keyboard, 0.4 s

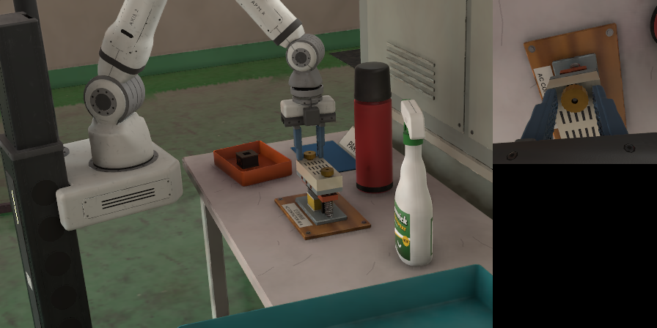R 92 628 1690, -1 100 0, 99 1 15, 36. Camera 1553, -3 36 93, 100 8 0

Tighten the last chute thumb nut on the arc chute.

> a1 r25 z21
